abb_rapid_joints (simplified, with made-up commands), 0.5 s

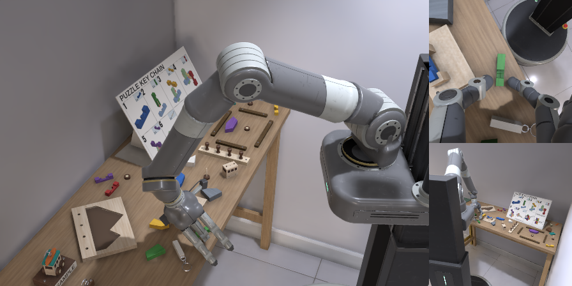R joints -20 56 -16 101 -11 52 -135, 500 -1 29, -32 -25 -91, -61 79 0, 24, tips 0 -25 176, 30 125 157, 0 23 178, -30 125 157. Torso joints 870. Base. Camera 408 1078 1164, 3 -80 -60, -100 -4 0
MoveAbsJ [-20.2,56.5,-16.1,101.3,-10.8,52.1,-135.4], v10, fine, tool0;
g_MoveTo 24.5;
Set_thumb [0.0,-25.0,175.9];
Set_index [30.3,124.7,156.7];
Set_middle [0.0,22.8,178.2];
Set_ring [-30.3,125.1,156.5];
Set_torso [870.0];
Set_base [0.0,0.0,0.0];

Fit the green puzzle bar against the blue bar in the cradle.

MoveAbsJ [-23.4,62.1,-17.8,93.8,-16.9,64.1,-136.3], v60, fine, tool0;
g_MoveTo 24.3;
Set_thumb [0.0,-24.9,176.0];
Set_index [30.3,124.7,156.8];
Set_middle [0.0,22.7,177.9];
Set_ring [-30.3,125.0,156.6];
